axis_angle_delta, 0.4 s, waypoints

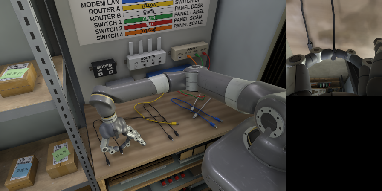R 493 261 44, -15 -6 -99, -14 -99 8, 5, tips 0 -16 157, 30 105 171, 0 12 159, -30 105 171. Base. Camera 2 438 711, 68 -44 -59, -56 -82 -4

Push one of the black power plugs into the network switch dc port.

position: 0.0 0.0 0.9; rotation: -0.36 0.88 0.30 0.2; gripper: 0.0; thumb: 0.0 1.8 -1.1; index: 0.0 -0.8 0.4; middle: 0.0 -2.9 -2.1; ring: 0.0 -0.7 0.4
base: 0.0 0.0 0.0
